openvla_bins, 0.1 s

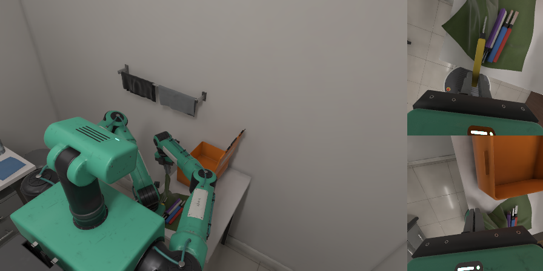R -196 197 1313, 5 85 52, 88 21 -43, 2. L -224 374 1084, -4 66 75, 94 28 -20, 15. Base. Camera 1063, 10 -79 -61

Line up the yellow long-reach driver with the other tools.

128 127 129 128 128 129 0 128 128 128 128 128 128 21 128 128 128
